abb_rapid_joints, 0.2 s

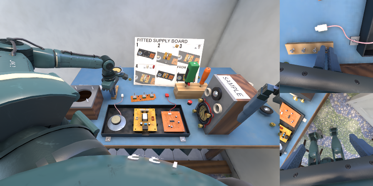R joints 119 34 -93 115 -63 92 -99, 351 -91 307, 0 0 -100, 0 -100 0, 110. L joints 91 84 -116 98 87 -66 -51, 368 489 29, 0 0 -100, -91 -41 0, 8. Torso joints 393. Base. Head 40 45. Camera 92 52 524, 55 45 -70, 64 -77 0
T_ROB_R: MoveAbsJ [118.9,33.6,-93.3,114.9,-62.8,91.5,-99.1], vmax, fine, tool0;
T_ROB_R: g_MoveTo 110.0;
T_ROB_L: MoveAbsJ [91.5,84.3,-115.8,97.8,86.6,-66.2,-51.3], vmax, fine, tool0;
T_ROB_L: g_MoveTo 7.9;
Set_torso [393.2];
Set_base [0.0,0.0,0.0];
Set_head [39.7,44.6];

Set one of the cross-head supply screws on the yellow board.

T_ROB_R: MoveAbsJ [118.9,33.7,-93.3,114.9,-62.8,91.5,-99.1], vmax, fine, tool0;
T_ROB_L: MoveAbsJ [93.7,85.5,-113.3,100.1,86.6,-70.9,-50.4], vmax, fine, tool0;
T_ROB_L: g_MoveTo 0.0;
Set_base [0.0,-0.2,0.0];
